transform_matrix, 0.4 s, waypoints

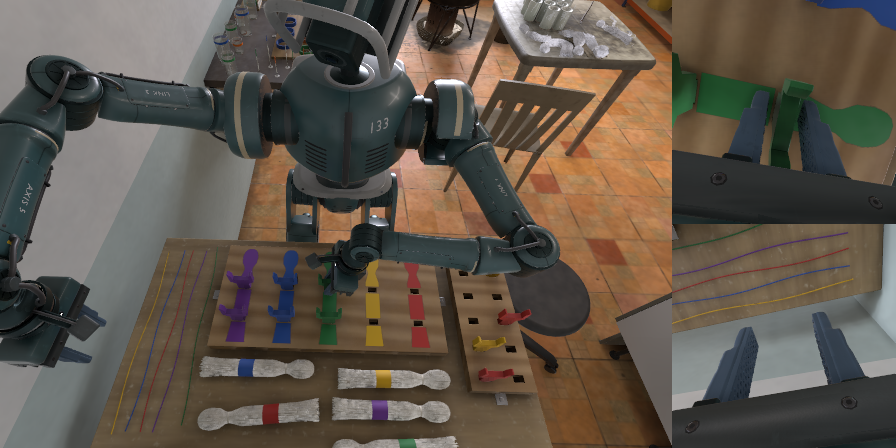R 515 -405 221, -1 0 -100, 100 1 -1, 46. L 320 -27 27, 1 -33 -94, -100 -1 0, 26. Base. Camera 650 -20 771, -56 0 -83, -3 100 2
right matrix: -0.005 1.000 -0.009 0.515 1.000 0.005 0.000 -0.405 0.000 -0.009 -1.000 0.221; gripper: 0.046
left matrix: 0.004 -1.000 0.006 0.320 -0.944 -0.006 -0.330 -0.027 0.330 -0.004 -0.944 0.027; gripper: 0.026
base: 0.000 0.000 0.000

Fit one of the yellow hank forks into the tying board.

left matrix: 0.004 -1.000 0.005 0.320 -0.944 -0.005 -0.330 -0.025 0.330 -0.003 -0.944 0.028; gripper: 0.034
